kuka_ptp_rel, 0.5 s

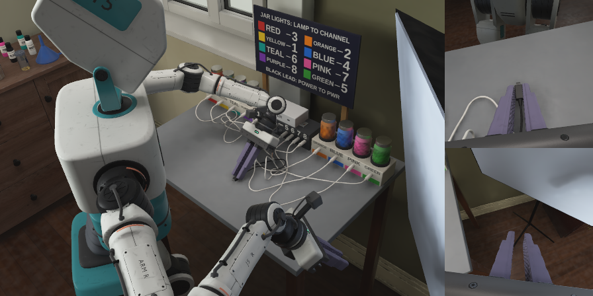R joints 101 88 -106 134 55 -60 -124, 470 -350 952, 65 0 -76, 0 -100 0, 17. L joints 67 32 -86 65 113 -100 56, 385 170 797, -64 -29 -71, -41 91 -1, 14. Torso joints 345. Base. Camera 120 -908 1801, 16 77 -62, 96 -27 -9

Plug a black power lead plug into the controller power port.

R: PTP_REL {A1 0.00, A2 0.09, A3 0.00, A4 0.05, A5 -0.01, A6 0.03, A7 -0.03}
L: PTP_REL {A1 0.81, A2 0.72, A3 0.57, A4 1.47, A5 0.45, A6 -0.79, A7 1.24}
L: GRIP(0.0)
